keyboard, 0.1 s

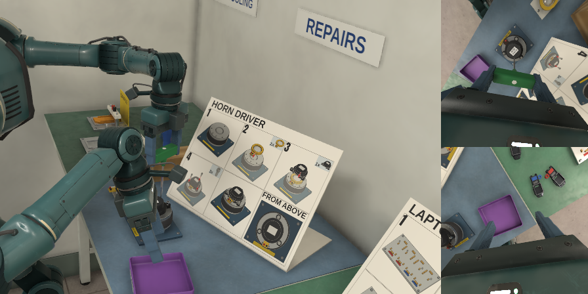R -72 562 761, 34 94 -2, 9 -5 -99, 85. L -89 501 1010, 0 100 0, 57 0 82, 75. Base. Camera 707, 4 42 91, 100 -9 0

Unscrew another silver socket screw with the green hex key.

L> a2 s3 e12 x10
